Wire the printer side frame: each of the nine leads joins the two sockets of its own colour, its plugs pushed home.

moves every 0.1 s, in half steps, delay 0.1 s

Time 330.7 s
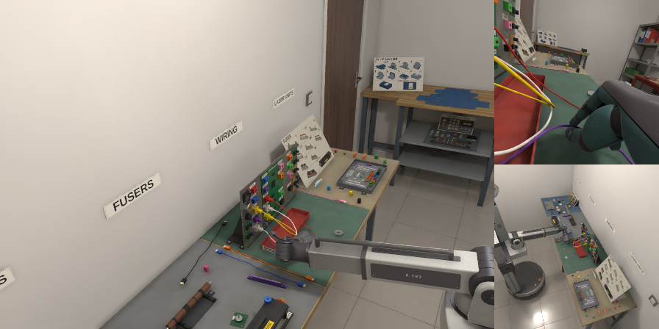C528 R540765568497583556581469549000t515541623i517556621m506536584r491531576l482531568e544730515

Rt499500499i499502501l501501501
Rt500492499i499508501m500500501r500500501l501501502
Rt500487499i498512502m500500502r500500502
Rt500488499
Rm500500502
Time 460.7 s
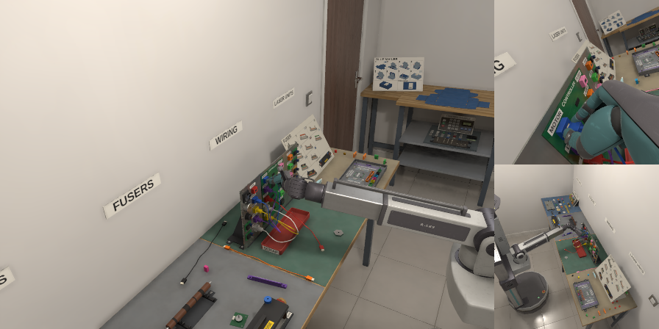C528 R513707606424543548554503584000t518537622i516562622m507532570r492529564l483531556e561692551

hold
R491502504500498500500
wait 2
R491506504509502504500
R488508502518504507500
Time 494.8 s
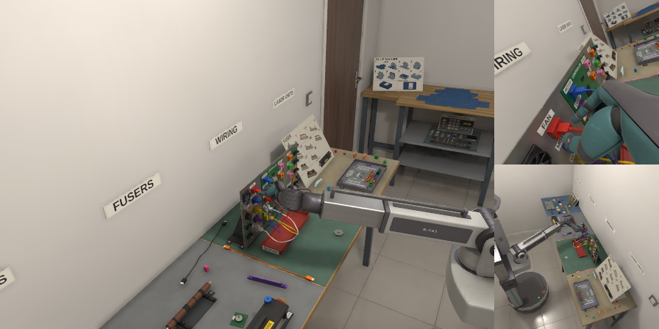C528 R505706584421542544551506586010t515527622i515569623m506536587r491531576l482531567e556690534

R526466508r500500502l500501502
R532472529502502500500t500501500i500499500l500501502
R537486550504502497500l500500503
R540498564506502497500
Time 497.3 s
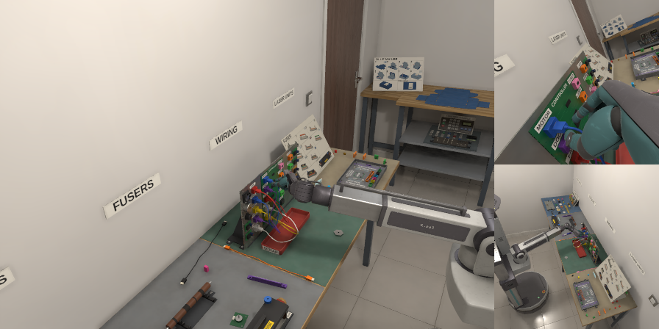C528 R518708603424542550555500584000t515536622i515566623m506536587r491531579l482532571e567693547

Rt500503500i500501500
Rt500503500i499504501
Rt500503500
Rt499504500i499500500
Ri500496500
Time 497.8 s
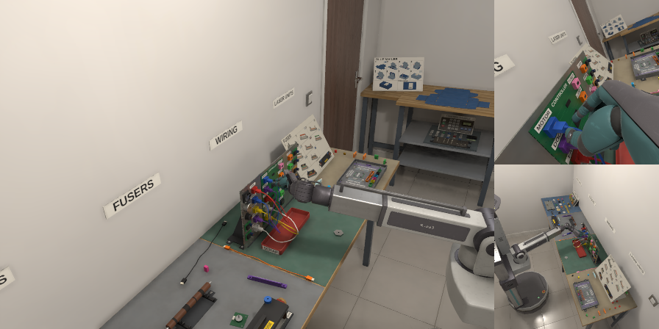C528 R518708603424542550555500584000t516540622i515567623m506536587r491531579l482532571e567693547

Rt499504500
Rt500505500
Ri501497499
Rt500507499i501495499
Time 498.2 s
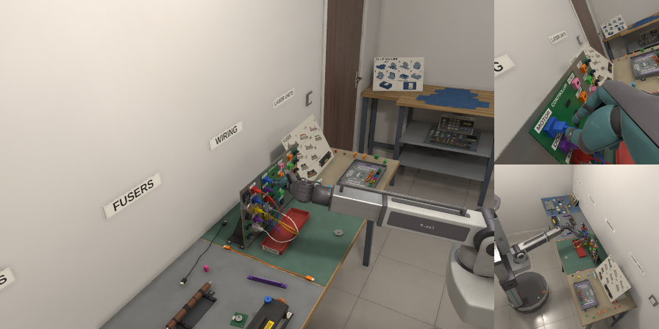C528 R518708602424542550555500584000t515540623i516564622m506537587r491531579l482532571e567693547

Ri500499500
Rt499507498i499504501
Ri499503500
Ri500498500
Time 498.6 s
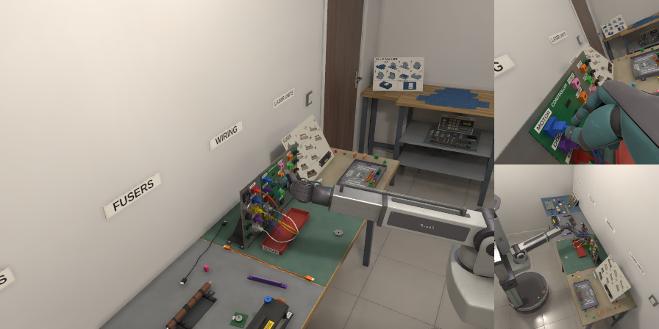C528 R518708602424542550555500584000t516542624i516563622m506538588r491531579l482532571e567693547

Ri500499500
Ri500501500
Ri500499500
R498500502i501496499
R495500505t499503498
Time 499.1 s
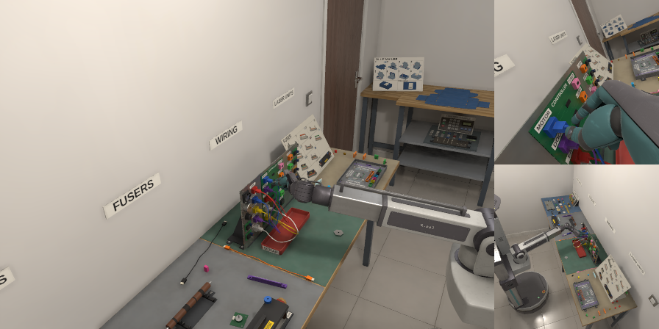C528 R518708602424542550555500584000t516542624i516562622m506538587r491531579l482532571e566693547

R491500508i500497499
R489500508t499502499i499505501
R491500508t499501499
R493500507494496503500
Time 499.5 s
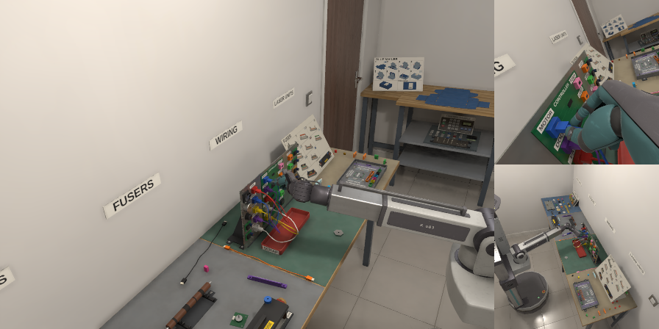C528 R517707603424542550555500584000t516541623i516559622m506537587r491531579l482532571e565693548

R494500509489492506500i500499500
R494500509491494506500i501496499
R493502507t501501499
Rt501504498r500500499
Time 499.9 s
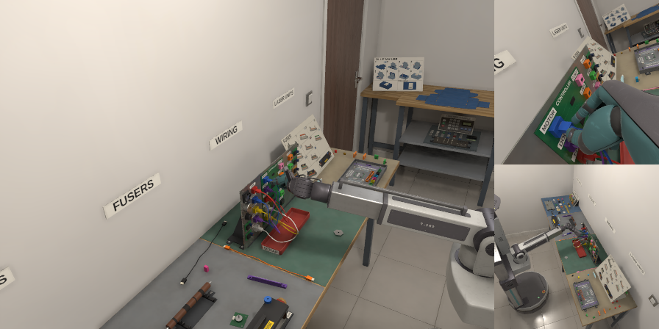C528 R516707604421542545552506585000t514540623i516563622m506537587r491531579l482532571e566692550

Rt502509497i501493499m500498497r500499497l501500498
Rt502509497m500498496r500499496l501500497
Rm500498496r500499496l501499496
R493502505500498500500m501498496r500499496l501499497
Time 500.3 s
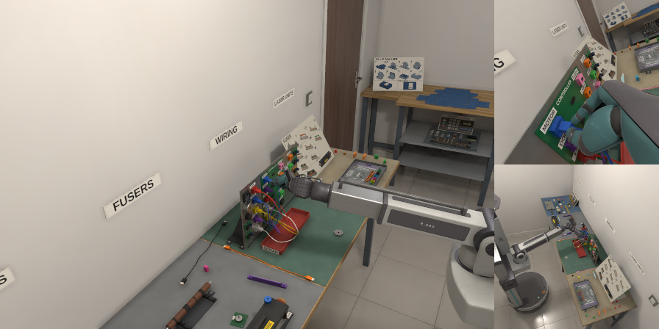C528 R516707604421542544551507586000t514540622i516561622m506536585r491531576l482532568e566692551

R493502507500494500500t502509497m501498496r500499496l501500497
R494502509498494500500m501498496r500499496
R491502508498502500500
R489502506498510500500
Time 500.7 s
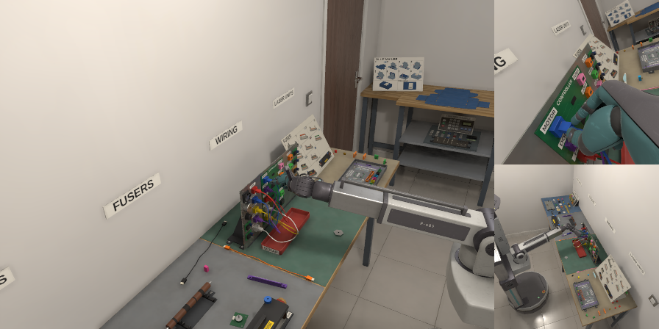C528 R516707605420542542549507587000t514540622i516561622m506536583r491530573l483531564e567691552

Ri501494499m500498496r500500498
R491502508500496500500
hold
hold
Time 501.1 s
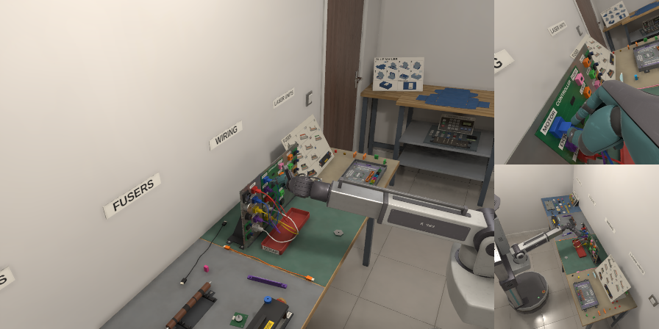C528 R516707605420542543551508586000t513541622i516561622m506535581r491530572l483531564e566691551

hold
R497500505t503507498i501495499r500500499
R500500502t502499499i500499500m500500501r500501502l500500502
R500500502t501489500i499506501m500501503r500501503
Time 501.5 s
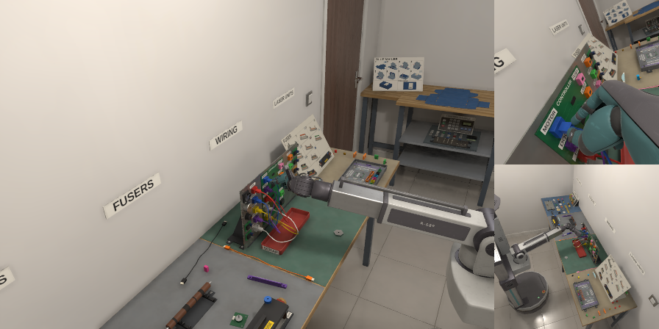C528 R516707605420542543550508586000t514541622i516561622m506535581r492530572l483531564e567691551

R500498502t501486500i499508501r500501503l500500502
R508494497t501486501i499508501m500501504r500501503l500501502
R515488491t500493500i499503500r500501503l500501502
R517486491t500498500i500501500l500501505
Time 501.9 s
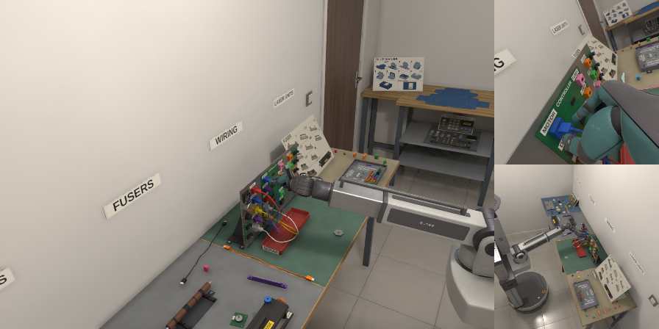C528 R517706604420542543550508586009t515528622i515568623m506536585r492531575l482532566e568690551

R511488494m500500501
R506494499
hold
R500500502
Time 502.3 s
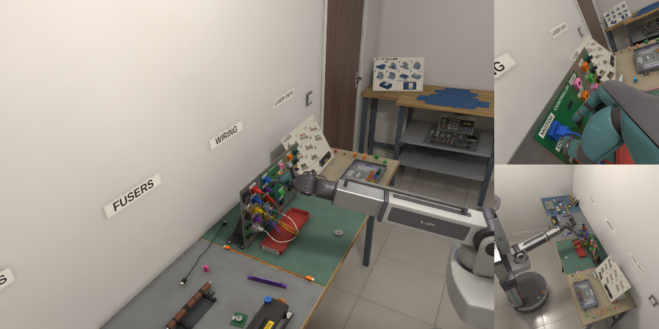C528 R519704602420542543550508586011t515526622i515568623m506536587r492532578l482532570e570688549

hold
R498498500500498500500
R493488493499492496500
R486476488499482494500
R480466481499474492500
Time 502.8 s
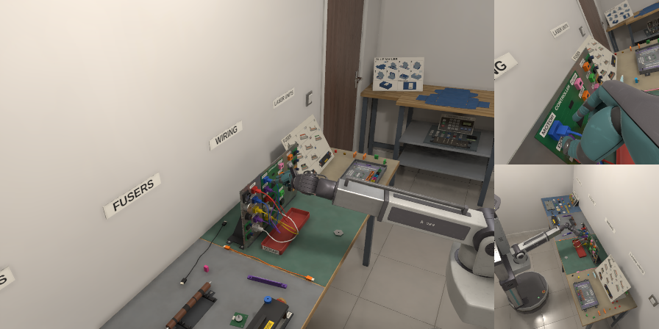C528 R519703602420543541548507587011t515526622i515568623m506536587r492532578l482532570e571687549

R476458478500468490500
R473454476500464488500
R473454474500464488500
R473456474500464488500
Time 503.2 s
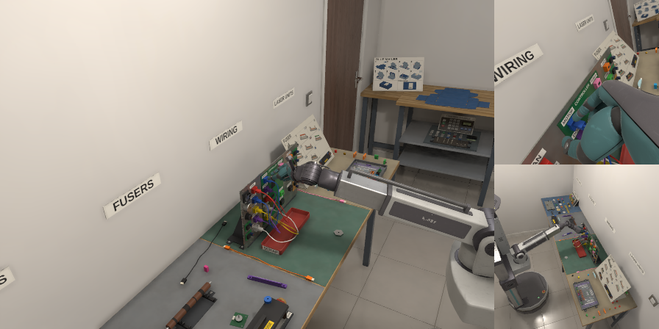C528 R514694596416550522528505596011t515526622i515568623m506536587r492532578l482532570e573678551

R473456476500464488500
R473456476500466488500
R473458476498468490500
R478466482499474492500
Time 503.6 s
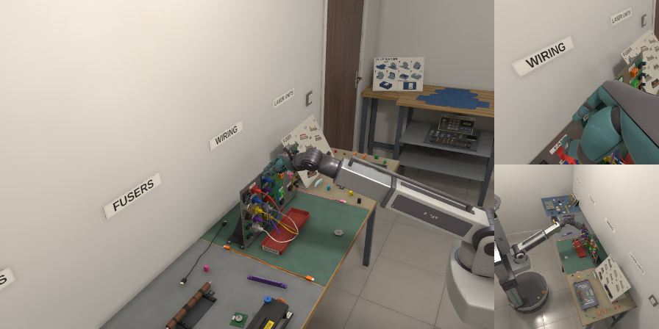C528 R507684589419558498500504600011t515526622i515568623m506536587r492532578l482532570e572664555

R486478490499482494500
R493490495500490498500
hold
R500500502
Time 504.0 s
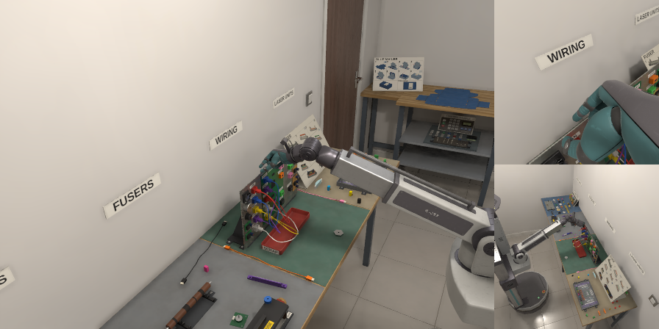C528 R505680586422561488488504599011t515526622i515569623m506536587r492532578l482532570e571660557

hold
hold
B504505500
B512513500
B521523500
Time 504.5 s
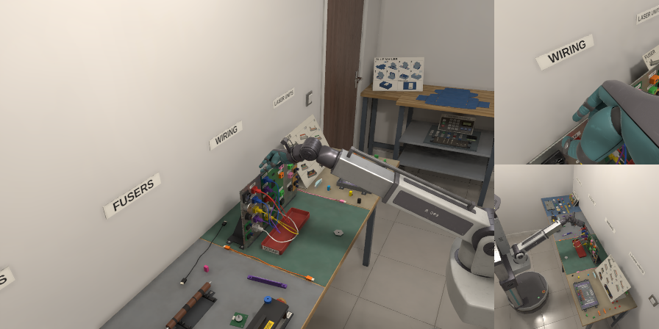C528 R504679585421561488488505599011t515526622i515569623m506536587r492532578l482532570e569660555

B528531499
B534538499
B538543499
B541547499
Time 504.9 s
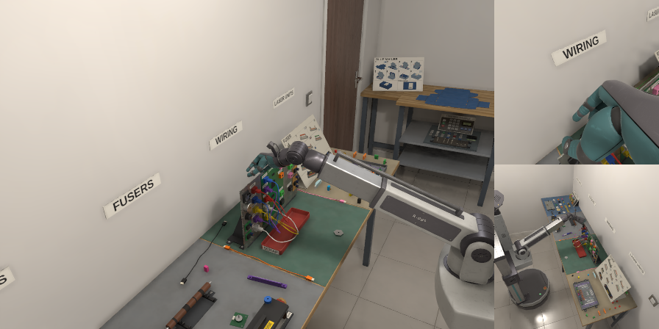C528 R489680578421561488488505599011t515526622i515569623m506536587r492532578l482532570e556660549

B542548499
B542546500
B539543500
B534538499
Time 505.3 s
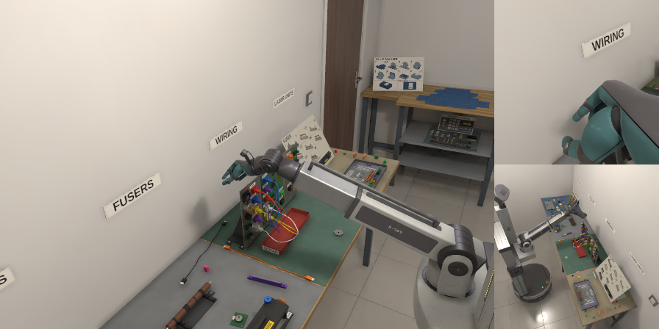C528 R462680564422561488489504599011t515526622i515569623m506536587r492532578l482532570e526660533

B528531499
B521523499
B513514500
hold
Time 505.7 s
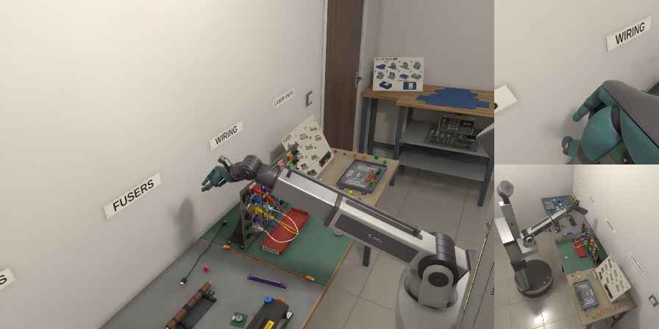C528 R448680557422561489489504599011t515526622i515569623m506536587r492532578l482532570e515660528

hold
R502512498500496500500 B500500500
R492534491502492498500
R483556487503486495500
